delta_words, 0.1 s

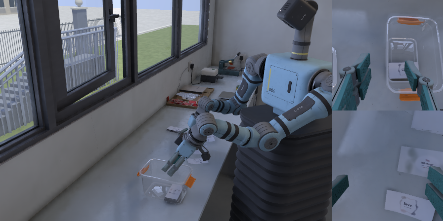R 125 728 1454, -33 94 4, 93 31 21, 111. L 30 605 1031, -47 84 28, 36 -11 93, 54. Camera 792, 1 35 94, 100 -2 0

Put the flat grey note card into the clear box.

R right 42 away 23 tipnear 1 cw 5 tipright 4 L right 0 tipaway 0
